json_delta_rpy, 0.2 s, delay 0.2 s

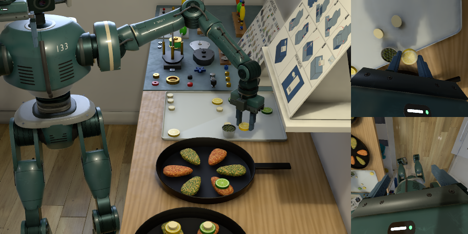R 346 -67 475, 0 0 -100, 0 -100 0, 110. L 283 652 64, 1 0 -100, 82 58 1, 41. Base. Camera 1650 70 1014, -82 20 -53, 24 97 -1

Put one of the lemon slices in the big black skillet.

{"left": {"position": {"x": 29.2, "y": -33.7, "z": 1.6}, "rotation": {"roll": 0.1, "pitch": 0.1, "yaw": -0.9}, "grip": 0.36}}
